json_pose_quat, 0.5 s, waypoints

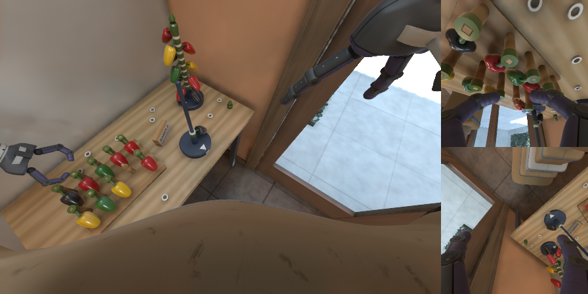R 267 -199 1235, 15 0 -99, -3 100 0, 126, tips 0 -75 146, 0 74 147. L 290 494 919, 5 -50 -86, 100 10 0, 39, tips 0 28 130, 0 -27 131. Base. Camera 78 -1 1436, 45 -3 -89, -6 -100 0
{"right": {"position": [0.267, -0.199, 1.235], "rotation": [0.077, -0.017, 0.997, 0.001], "gripper": 0.126, "thumb": [0.000, -0.075, 0.146], "index": [0.000, 0.074, 0.147]}, "left": {"position": [0.290, 0.494, 0.919], "rotation": [0.193, 0.649, 0.715, -0.175], "gripper": 0.039, "thumb": [0.000, 0.028, 0.130], "index": [0.000, -0.027, 0.131]}, "base": [0.000, 0.000, 0.000]}

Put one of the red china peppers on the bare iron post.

{"right": {"position": [0.267, -0.200, 1.235], "thumb": [0.000, -0.074, 0.146]}, "left": {"position": [0.281, 0.527, 0.902], "rotation": [0.182, 0.665, 0.703, -0.175]}}
